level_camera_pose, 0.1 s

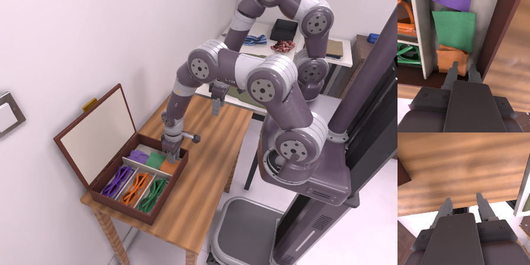R 118 659 823, -1 100 0, 37 0 93, 59. L -62 766 626, -1 100 0, 37 0 93, 29. Base. Camera 813, 4 70 71, 100 -5 0
R530665456499600500537500593059 L485691407499600500537500593029 B500500500

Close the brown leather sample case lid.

L483685406500600501536499593036
